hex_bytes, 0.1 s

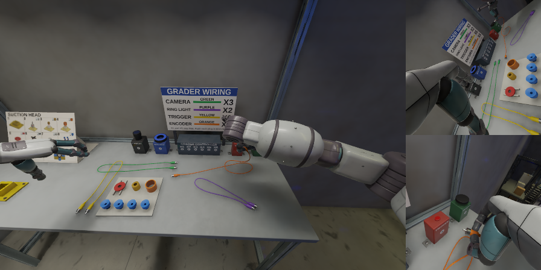R 225 470 531, -1 96 27, 96 -7 27, 0, tips 24 41 133, 27 68 135, 9 56 78. L -521 377 351, -5 92 38, -74 23 -64, 119, tips 21 14 152, 30 -130 154, 6 -130 154. Base. Camera 1494, 0 57 82, 100 0 0

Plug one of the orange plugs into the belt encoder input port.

7E692389C7F3767911FFF800800800800800800800800800800800800800800800000800800800800800800800800800800800800
